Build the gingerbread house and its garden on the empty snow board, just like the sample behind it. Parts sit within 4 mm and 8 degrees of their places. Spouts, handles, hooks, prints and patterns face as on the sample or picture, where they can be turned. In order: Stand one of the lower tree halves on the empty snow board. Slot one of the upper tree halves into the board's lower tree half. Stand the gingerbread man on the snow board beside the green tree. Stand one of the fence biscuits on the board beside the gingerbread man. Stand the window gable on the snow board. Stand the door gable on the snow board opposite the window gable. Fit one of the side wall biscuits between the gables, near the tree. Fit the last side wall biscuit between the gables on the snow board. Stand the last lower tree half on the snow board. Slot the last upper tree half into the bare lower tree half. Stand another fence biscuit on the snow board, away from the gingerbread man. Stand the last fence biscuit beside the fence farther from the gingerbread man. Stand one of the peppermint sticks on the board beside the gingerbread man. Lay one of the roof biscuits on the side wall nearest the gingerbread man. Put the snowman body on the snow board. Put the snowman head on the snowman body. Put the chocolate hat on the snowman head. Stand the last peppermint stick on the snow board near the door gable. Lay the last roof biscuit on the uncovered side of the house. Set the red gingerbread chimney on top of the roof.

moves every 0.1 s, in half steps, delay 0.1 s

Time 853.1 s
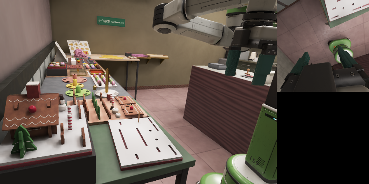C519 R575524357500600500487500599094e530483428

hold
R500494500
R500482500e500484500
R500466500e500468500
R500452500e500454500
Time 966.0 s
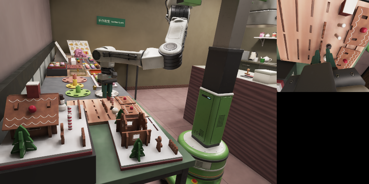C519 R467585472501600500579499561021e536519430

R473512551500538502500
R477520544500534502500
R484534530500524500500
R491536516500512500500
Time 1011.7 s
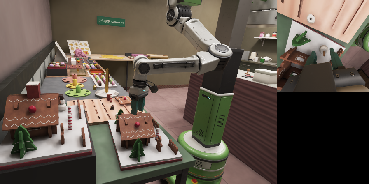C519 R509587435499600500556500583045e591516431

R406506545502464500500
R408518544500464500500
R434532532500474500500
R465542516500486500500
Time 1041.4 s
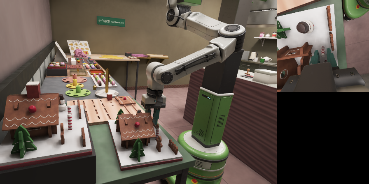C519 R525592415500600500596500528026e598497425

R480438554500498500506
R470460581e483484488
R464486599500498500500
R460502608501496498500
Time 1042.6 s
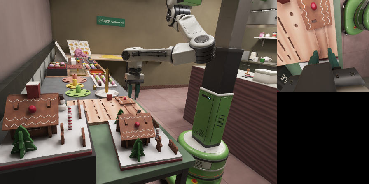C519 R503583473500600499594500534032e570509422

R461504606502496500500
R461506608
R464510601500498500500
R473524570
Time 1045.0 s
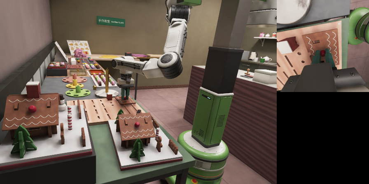C519 R492599502500600500593500537018e543530437

hold
R501476498
R502450491498496500500e503492493
R503432470494486499500
R505430450489476496500
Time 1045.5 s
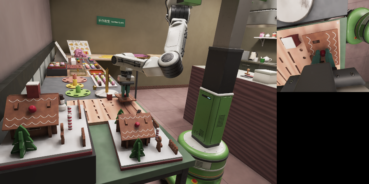C519 R492592501500600499592500539018e543529436

R505444435485470497500
R506464431483466498500
R508478428483464498500e510462471
R507482426482464500500e504452466
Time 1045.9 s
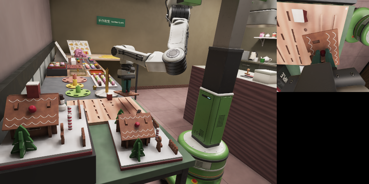C519 R493582487503599489581504558018e546525432

R507484426482466502500e500442465
R508484428482466502500e507450470
R507484426482466502500e511456475
R507484426480466503500e508454473
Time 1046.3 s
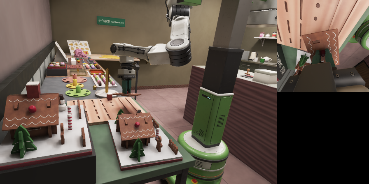C519 R495579472506597477564514576018e547514425

R507482426481468505500e511456477
R508482428481468506500e511454479
R508482428481468506500e510452479
R507482426479468509500e514460482
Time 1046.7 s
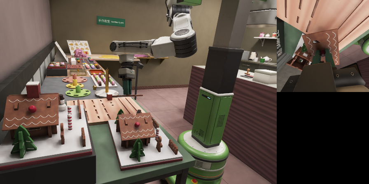C519 R497575456509594466544527586018e550505421

R507482426479468509500e522476489
R508482428479468509500e516470488
R506482429480468511500e507458486
R507482426480470513500e512462489
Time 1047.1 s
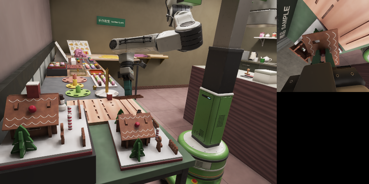C519 R498571439513588454518544588018e553495417

R508482428480470513500
R508482428478470513500
R506486429478472513500
R506492431479474515500
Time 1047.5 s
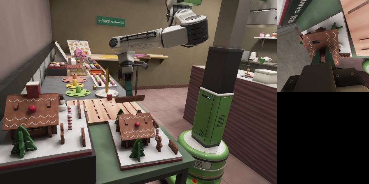C519 R500568424516582445494557582018e558492416

R507514441480478513500
R506536454486482509500
R502550475491490506500
R500548492
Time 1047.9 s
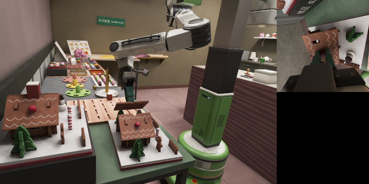C519 R501574414518577438479564574018e560497417

R500530500
hold
hold
hold
hold
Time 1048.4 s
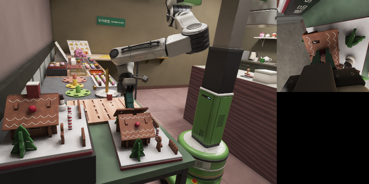C519 R501578414517576438479564574018e560499418

R500500500
R500502500500498500500e496496499
R501506498
R501506496500498500500
R503506495
R503504495
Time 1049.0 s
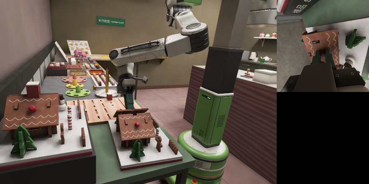C519 R501579413518577438478564573018e559499418

R503506495
R503506493
R501506494
R501504496
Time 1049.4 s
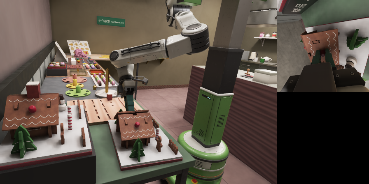C519 R502581412518577438478564573018e560499418

hold
R500500500
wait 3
R500500500500500500514
hold
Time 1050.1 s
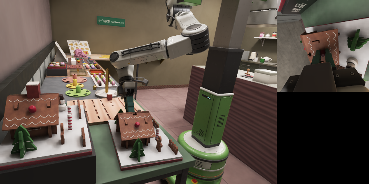C519 R502581411518577438478564573018e560500418

hold
hold
hold
hold
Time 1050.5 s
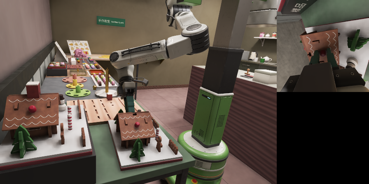C519 R502581411518577438478564573031e560500418

R498488509
R495472522
R490458535503504497500
R486452544509510494500
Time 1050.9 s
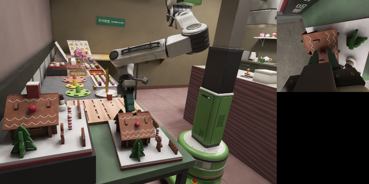C519 R501579413518577438478564574032e559499418

R482464554514516491512
R478488563518522488500
R473504570519528485500e458502504
R474510572521530485500e456500504
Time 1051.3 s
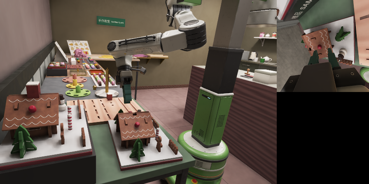C519 R497572424516581444491558581032e555497417

R474510572522530487500
R474510572520528487500
R474510574520530489500
R474510574520530489500
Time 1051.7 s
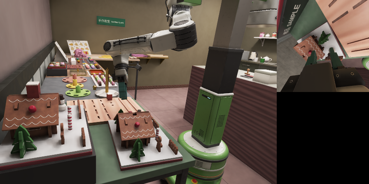C519 R491575441513588454517544588044e544498419

R474508572520530489500
R472510572519532492500
R474510572519532494500
R474508574519532494500e460506513
